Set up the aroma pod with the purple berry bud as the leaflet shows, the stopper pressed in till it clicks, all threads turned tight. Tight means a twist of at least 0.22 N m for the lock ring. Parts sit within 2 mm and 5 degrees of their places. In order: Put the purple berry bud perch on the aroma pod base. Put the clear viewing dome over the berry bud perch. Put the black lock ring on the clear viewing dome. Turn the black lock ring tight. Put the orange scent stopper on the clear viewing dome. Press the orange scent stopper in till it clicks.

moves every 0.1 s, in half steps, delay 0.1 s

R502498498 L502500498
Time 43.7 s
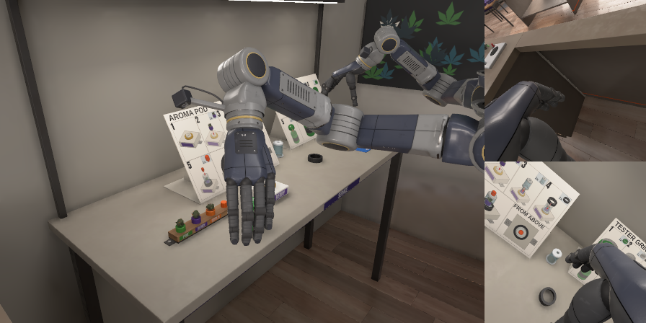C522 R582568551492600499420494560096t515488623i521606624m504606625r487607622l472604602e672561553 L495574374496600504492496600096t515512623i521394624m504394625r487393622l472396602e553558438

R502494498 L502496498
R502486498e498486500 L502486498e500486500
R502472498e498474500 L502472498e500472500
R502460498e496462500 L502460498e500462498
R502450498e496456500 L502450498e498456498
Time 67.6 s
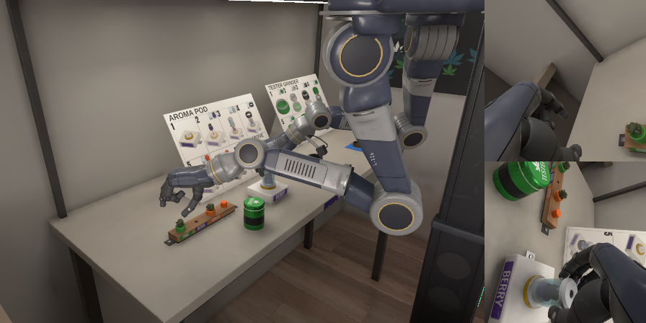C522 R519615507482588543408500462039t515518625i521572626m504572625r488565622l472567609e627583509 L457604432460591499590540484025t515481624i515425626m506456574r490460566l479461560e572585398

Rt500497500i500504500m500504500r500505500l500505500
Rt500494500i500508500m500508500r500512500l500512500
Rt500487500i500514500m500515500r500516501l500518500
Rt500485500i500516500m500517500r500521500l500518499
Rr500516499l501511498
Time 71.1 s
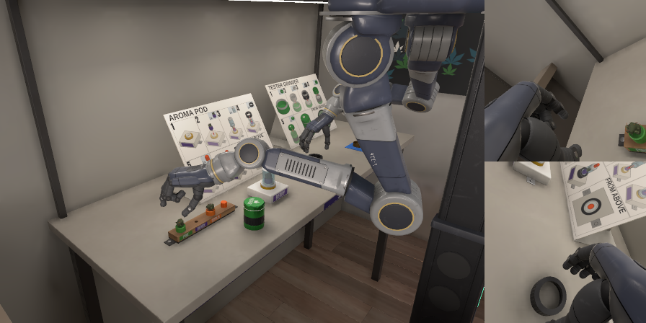C522 R573624580500600500405500468078t515500625i521593626m504593625r488594622l472595607e644561533 L458604433460591498590540484025t515481624i515425626m506456574r490460566l479461560e572585398

hold
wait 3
R497512494r500497500l500497501
R495524491t500505500i500498500m500498500
R497532492t500502500m500497500
R500532496t500502500i500499500m500499500r500499500
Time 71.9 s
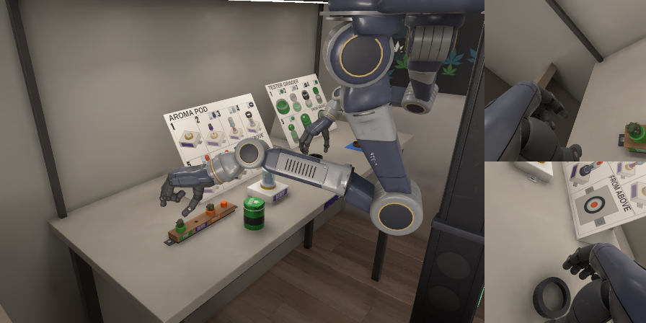C522 R572628579500600500405500468073t515503625i521591626m504592625r488591622l472592608e643563532 L458604433460591498590540484025t515481624i515425626m506456574r490460566l479461560e572585398

R500526498t500508500i500496500m500497500
R502518496t500502500i500499500m500499500
Rt500506500i500496500m500497500
Rt500497500i500501500m499500500
R500498498
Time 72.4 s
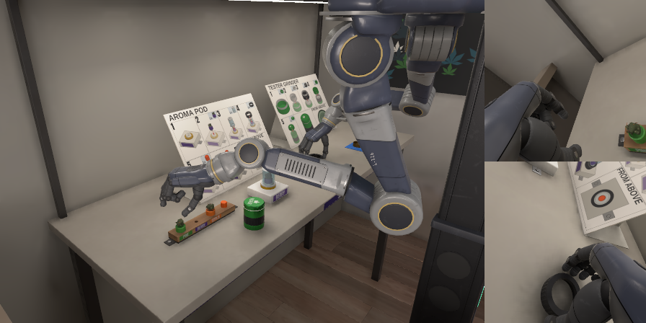C522 R572633579500600500405500468067t515507625i521589626m504589625r488591622l472592608e641564532 L458604433460591498590540484025t515481624i515425626m506456574r490460566l479461560e572585398

Rm500501500
Rt500503500i500497500m500496500r500496500l500493501
Rt500503500m500495500r500495500l500492501
Rt500503500i500496500m500495500r500495500l500493500
Rt500503500i500496500m500495500r500495500l500495500
Ri500496500m500495500r500495500l500495500
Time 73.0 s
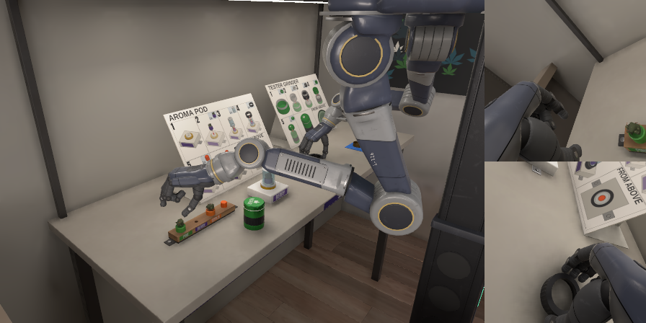C522 R572633579500600500405500468061t515508625i521585626m504583625r488585622l472582609e641564532 L458604433460591498590540484025t515481624i515425626m506456574r490460566l479461560e572585398

Rt500503500i500496500m500495500r500495500l500494500
Rt500503500i500495500m500495500r500495500l500495500
Rt500499500i500495500m500499500r500495500l500494500
Ri500495500r500495500l500494500
Rt499500500i500499500m500499500r500496500l500501500
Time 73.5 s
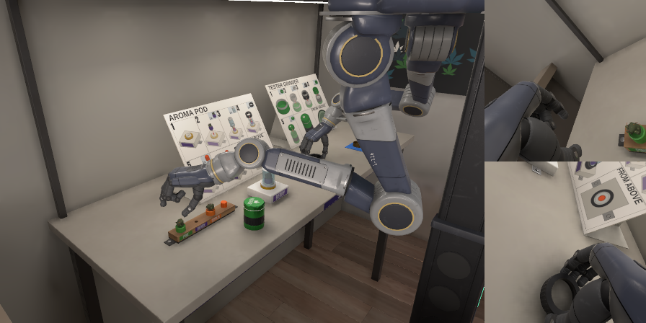C522 R572633579500600500405500468055t515508625i521578626m504580626r488576622l472572609e641564532 L458604433460591498590540484025t515481624i515425626m506456574r490460566l479461560e572585398

Rt500508499i500498499m500498499
Rt501514499i500496499m500496499
R500494498t501516499i500493499m500496499
R500474498t501513499m501495499
R497450494500498500500t500515498i500490499m501492499r500497500l501498500
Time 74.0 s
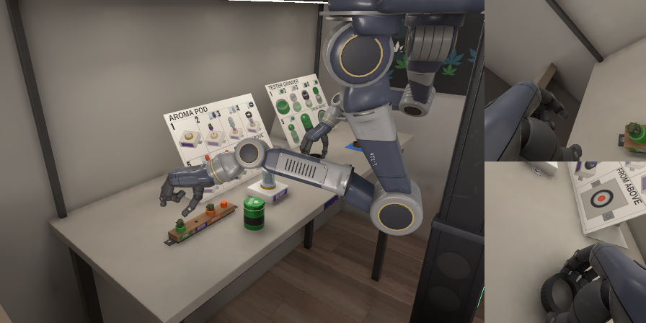C522 R572631579500600500405500467052t516512625i521579625m504579625r488574622l472575609e642564532 L458604433460591498590540484025t515481624i515425626m506456574r490460566l479461560e572585398

R488432479500488500500e515478512
R476430463500478500500e510476517
R464448450500470500500e494482517
R457470442498466500500e480490516
R455482439498462500500e474494517
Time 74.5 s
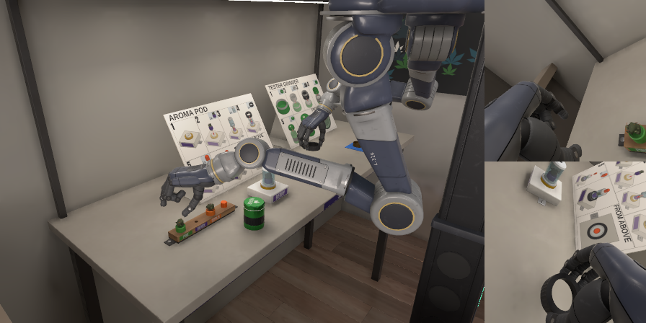C522 R565616569500600500415500448052t515511624i522578625m504579626r488571622l473574609e642559536 L458604433459591498590540484025t515481624i515425626m506456574r490460566l479461560e572585398

R455484439500462500500e470494519
R457484438500462500500e468494518
R457484438500462500500e462492518
R457484438500462500500e458492519
R455484439500464500500t502516499i499492499e454490519
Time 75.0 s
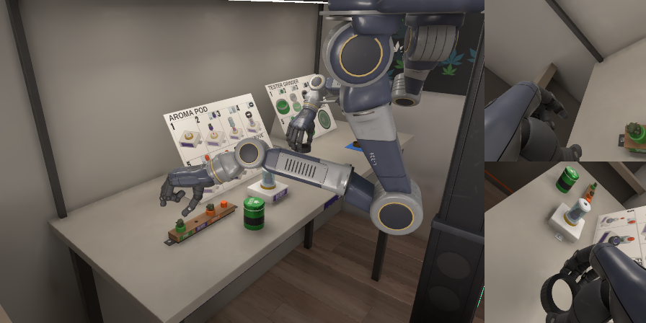C522 R553612553500600500439500421052t515511624i522578625m504579626r488571622l473574609e633557541 L458604433459591498590540484025t515481624i515425626m506456574r490460566l479461560e572585398

R455484439498464500500e450490520
R457484440498462500500e446488518
R457484440500462502500e441488515
R455484439500462502500e439488511
R455484439500464500500e433488510
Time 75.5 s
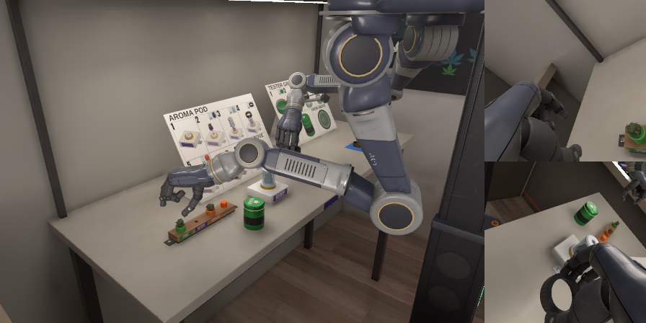C522 R540608537500600500471500404052t517511625i521578625m504578626r488571622l473574609e618554545 L457604433459591498590540484025t515481624i515425626m506456574r490460566l479461560e572585398

R457484440500464500500e430486506
R457484438500462500500t499516498m500494499e428484502
R457484438500462500500e423482499
R457484440500464500500
R457484440500464500500
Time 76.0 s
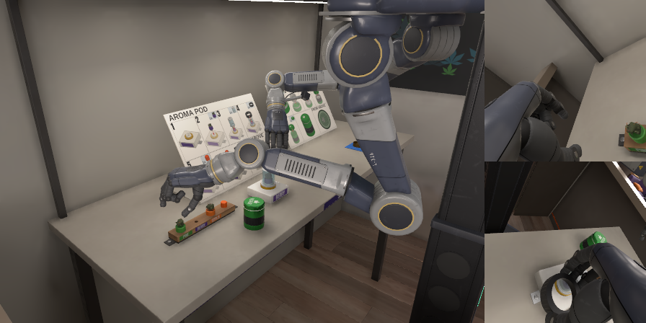C522 R528604520500600500506500400052t516511625i521578625m504579626r488571622l473574609e598550545 L457604433460591498590540484025t515481624i515425626m506456574r490460566l479461560e572585398

R459486442500464502500
R462492446500466502500
R474506463500478500500
R488518479500488500500
R497514490
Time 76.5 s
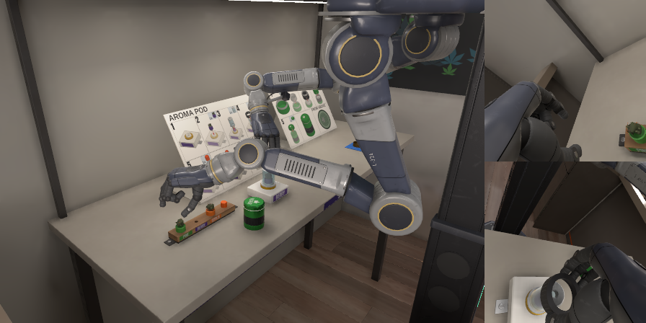C522 R519605509500600500531500405052t516511624i521578625m504579626r488571622l473574609e583548539 L457604432460591499590540484025t515481624i515425626m506456574r490460566l479461560e572585398

R502504498
hold
hold
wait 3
R504500500
hold
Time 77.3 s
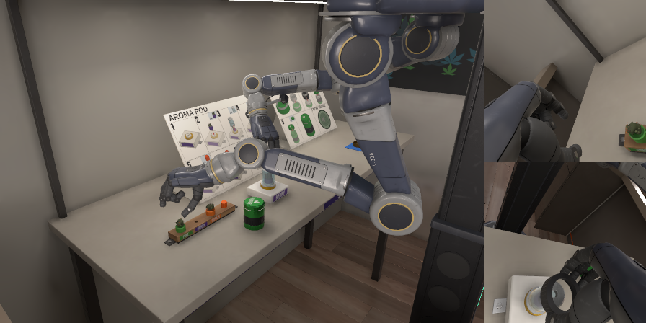C522 R519605509500600500531500405052t516511624i521578625m504579626r488571622l473574609e583548539 L457604432460591499590540484025t515481624i515425626m506456574r490460566l479461560e572585398

hold
hold
R502508496e496496500
R503518492
R503530494
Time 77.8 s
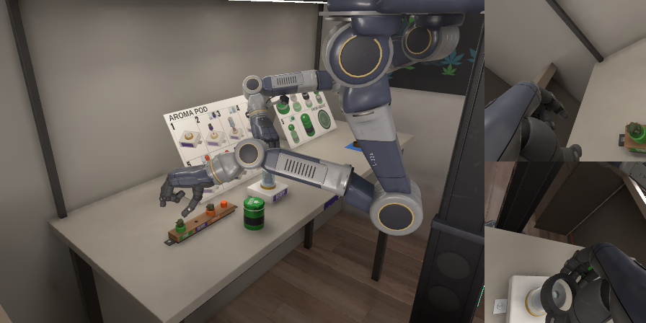C522 R520607508500600500531500405052t516511624i521578625m504579626r488571622l473574609e583548539 L457604432460591499590540484025t515481624i515425626m506456574r490460566l479461560e572585398

R504542496
R502550498
R502552500
R502544500
R502534498
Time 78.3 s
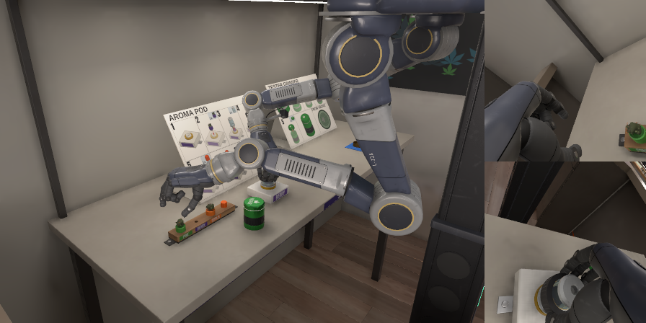C522 R520620508500600500531500405052t516511624i521578625m504579626r488571622l473574609e581553535 L457604432460591499590540484025t515481624i515425626m506456574r490460566l479461560e572585398

R502524498
R502518500
R502508500
hold
hold
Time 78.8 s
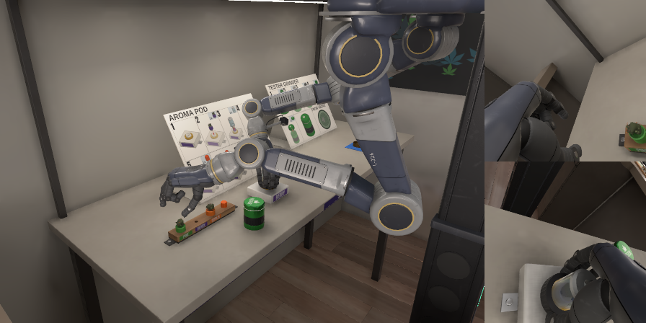C522 R520624508500600500531500405052t516511624i521578625m504579626r488571622l473574609e581555534 L457604432460591499590540484025t515481624i515425626m506456574r490460566l479461560e572585398

R500500500502516500500t500518498i500490499m500492498e511498509
R500500502502536500500t501519498
R502500502500560500500t501520498i499489499
R502500502500580500500
R502500502500592500500e595538507
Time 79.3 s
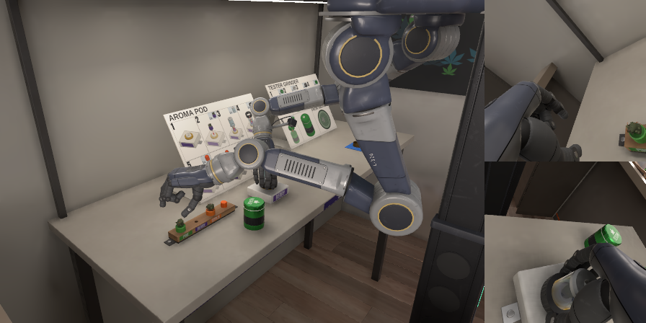C522 R520624508501600500490500401051t516512625i521578626m503579625r488571622l473574609e593559537 L457604432460591499590540484025t515481624i515425626m506456574r490460566l479461560e572585398

R502500500500598502500m501491498
R502502500502602500500t500518497r500498499
R502502500502604500500e586538476
R502502500500600500500
R502502500500598500500
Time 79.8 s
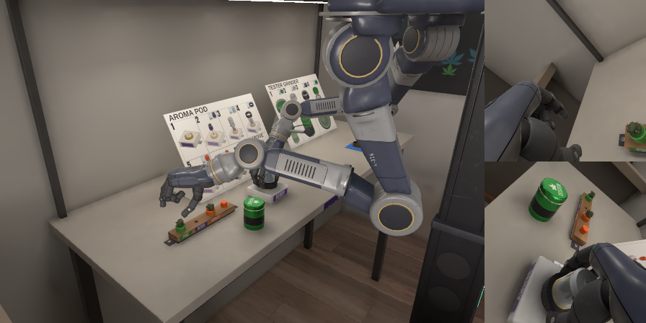C522 R519624507500600500414500449052t515513624i521579626m504580625r488571621l473574609e617570532 L457604432460591499590540484025t515481624i515425626m506456574r490460566l479461560e572585398

R502502500500598500500
R502500500500598500500
R500500500502600500500
R500500500502602500500
R502500500502600498500
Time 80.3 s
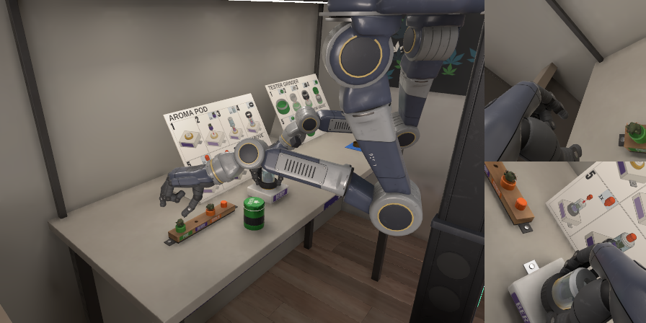C522 R519624508500600499407500538052t515512624i521578626m504579625r488571621l473574609e621586504 L457604432460591499590540484025t515481624i515425626m506456574r490460566l479461560e572585398

R504502500500598498500e446504482
R504502502500600498500
R502502502502602500500
R502500500502604500500
R502500500500604498500
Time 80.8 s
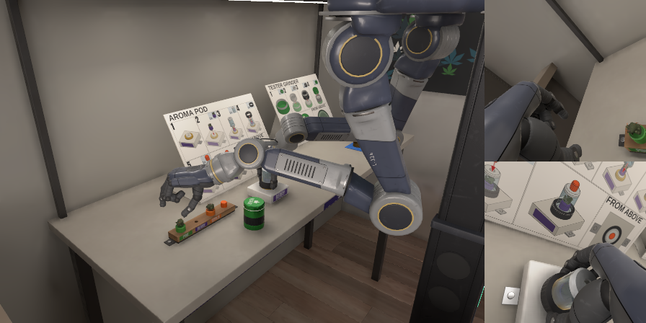C522 R518625508499600500476500597052t516512624i521578626m504579625r488570621l473574609e600584505 L457604432460591499590540484025t515481624i515425626m506456574r490460566l479461560e572585398

R502500500500602498500e399468495
R502500500500600500500
R502500498500576500500
R502500498498544498500t503519498m500491498
R502500498498526500500
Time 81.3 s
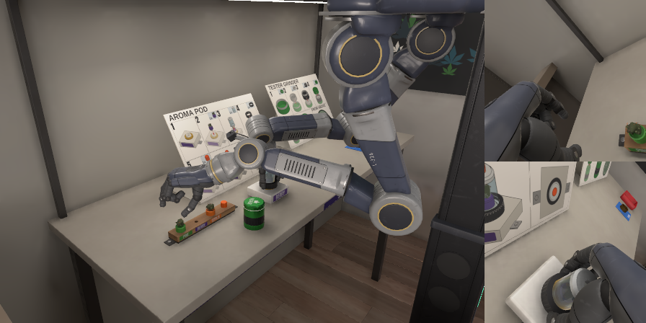C522 R519625509500600500549500587052t515512624i521578626m504579625r488571621l473574609e581577501 L457604433460591499590540484025t515481624i515425626m506456574r490460566l479461560e572585398

R498496496498520502500e486498481
R498498498500520502500e491508453
R500498498500520500500e491510437
R500500498500520500500e490504443
R500500500500520500500e487496455
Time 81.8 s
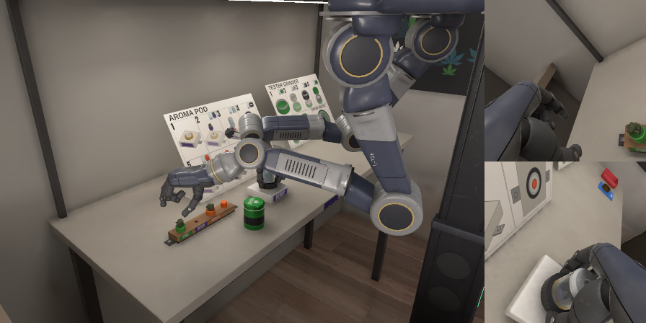C522 R519625509500600500566500575051t517512624i521579626m504579625r487571621l473574609e578579490 L457604432460591499590540484025t515481624i515425626m506456574r490460566l479461560e572585398

R500500500500520500500e484494466
R500500500500522502500t500518498i500487498r500499500e482490468
R500498500500536502500e471482459
R500500500500550502500e457470457
R500500500500558500500e452462465
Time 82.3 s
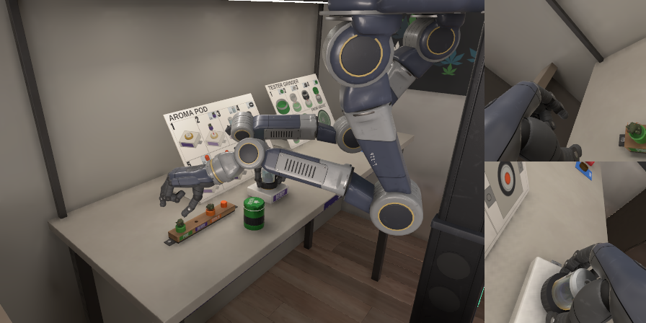C522 R519625509500600500586500552051t516512624i522578626m504579625r487570621l473574609e571574479 L457604432460591499590540484025t515481624i515425626m506456574r490460566l479461560e572585398

R500500500500558500500e454460481
R500500500500554502500e459462493
R500500500500538502500
R500500500500518502500
hold
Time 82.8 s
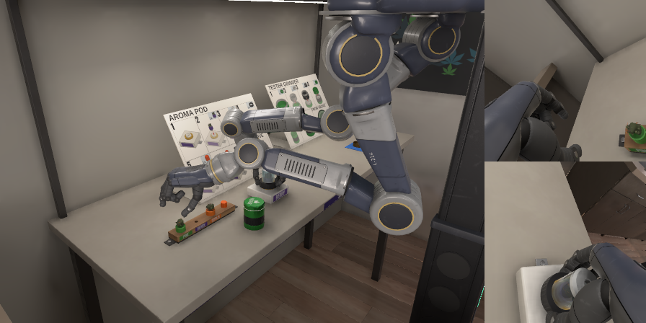C522 R519625509500600501599500514051t516512624i522578626m504579625r487570621l473574609e563567477 L457604433460591499590540484025t515481624i515425626m506456574r490460566l479461560e572585398

hold
R500500500498500500500t500513499i499492499m500493499
Rt500504500i500497500m500498500r501500500
Rt500499500i500501500m500501500r500501500l500501500
Rt500498500i500502500m500502500r500503500l500503500
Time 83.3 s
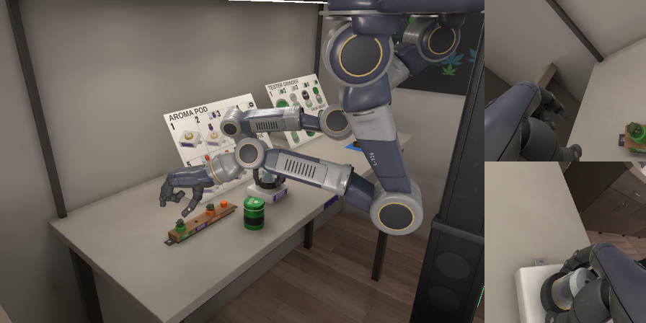C522 R519625509501600500599499514054t516511625i522580626m504580626r488571621l473574609e563567477 L457604432460591499590540484025t515481624i515425626m506456574r490460566l479461560e572585398

Rt499497500i500503500m500503500r500504500l500504500
Rt499496500i500504500m500504500r500506500l500506500
Rt499496500i499507500m500506500r500514500l500513500
Ri499505500m500504500
R502498502500492500500t499499500i499502500r500508500
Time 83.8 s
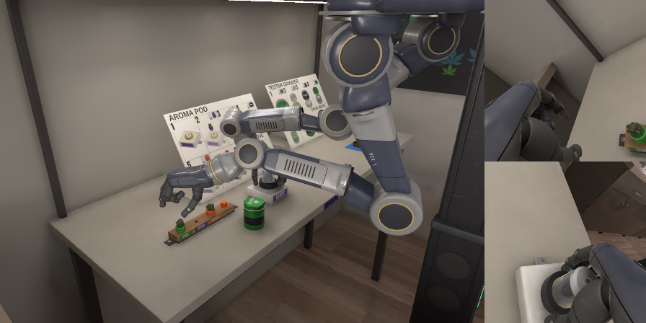C522 R519625509500600500599500514066t515506625i521587626m504587626r488585621l473589609e563567477 L457604432460591499590540484025t515481624i515425626m506456574r490460566l479461560e572585398

R502498502500468500500
R502498500500442502500t500501500
R502498498500418502500
R502498498500402500500
R502498498500394500500e584556493
